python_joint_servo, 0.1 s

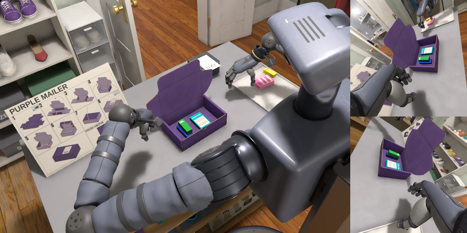R joints 41 50 -40 94 81 -68 -35, 544 -240 101, -1 0 -100, 49 87 0, 82, tips 15 -2 124, 21 95 125, 4 95 126, -13 96 122, -28 96 107. L joints 39 68 -39 121 76 -63 -1, 464 243 174, 0 0 -100, -71 70 0, 29, tips 15 -25 125, 21 -69 125, 4 -68 125, -12 -69 122, -28 -71 110. Torso joints 777. Base. Camera -218 448 988, 62 -29 -73, -50 -86 -8
right.servo_j([0.711, 0.867, -0.703, 1.634, 1.420, -1.189, -0.607])
right.gripper.move(0.082)
right.move_thumb(0.015, -0.002, 0.124)
right.move_index(0.021, 0.095, 0.125)
right.move_middle(0.004, 0.095, 0.126)
right.move_ring(-0.013, 0.096, 0.122)
right.move_little(-0.028, 0.096, 0.107)
left.servo_j([0.673, 1.185, -0.687, 2.115, 1.334, -1.099, -0.014])
left.gripper.move(0.029)
left.move_thumb(0.015, -0.025, 0.125)
left.move_index(0.021, -0.069, 0.125)
left.move_middle(0.004, -0.068, 0.125)
left.move_ring(-0.012, -0.069, 0.122)
left.move_little(-0.028, -0.071, 0.110)
torso.move(0.777)
base.move(0.000, 0.000, 0.000)

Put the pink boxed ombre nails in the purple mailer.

right.servo_j([0.654, 0.932, -0.672, 1.691, 1.314, -1.100, -0.383])
right.move_middle(0.004, 0.096, 0.125)
left.servo_j([0.673, 1.185, -0.687, 2.116, 1.334, -1.099, -0.014])
